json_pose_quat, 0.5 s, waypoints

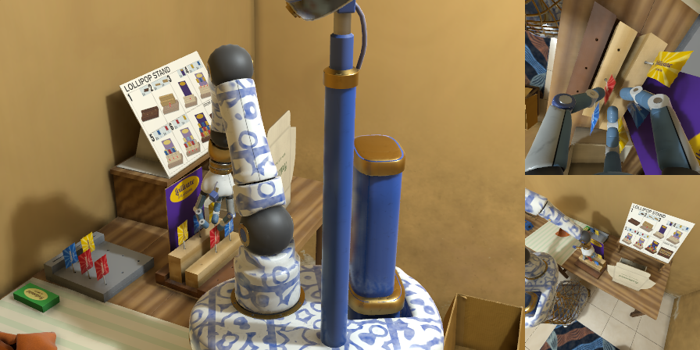R 196 -362 155, 14 5 -99, 78 -62 8, 26, tips 0 -21 147, 18 11 147, -18 11 146. Base. Camera 152 1219 1038, -5 -90 -43, -100 6 0
{"arm": {"position": [0.196, -0.362, 0.155], "rotation": [0.010, 0.896, 0.437, 0.075], "gripper": 0.026, "thumb": [0.000, -0.021, 0.147], "index": [0.018, 0.011, 0.147], "middle": [-0.018, 0.011, 0.146]}, "base": [0.000, 0.000, 0.000]}

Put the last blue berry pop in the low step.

{"arm": {"position": [0.252, -0.300, 0.201], "rotation": [0.007, 0.894, 0.444, 0.058], "middle": [-0.017, 0.010, 0.146]}}
